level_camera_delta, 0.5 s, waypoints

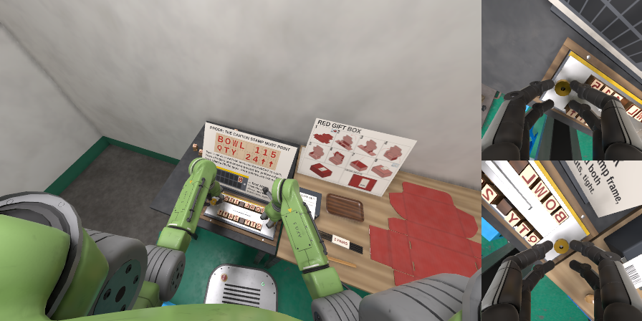R 136 761 239, -1 100 -1, 84 1 55, 25, tips 18 -21 147, 18 20 146, -18 20 146, -18 -20 146. L -129 778 329, 0 100 0, 98 0 20, 23, tips 18 20 147, 18 -20 147, -18 -20 147, -18 20 147. Base. Head 8 55. Camera 1671, 0 82 57, 100 0 0

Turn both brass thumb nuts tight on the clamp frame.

R501516496501496499499t500500500i500499500m500499500r500500500 L500500500500500500499t500500500i500500500m500500500r500501500 B500500500
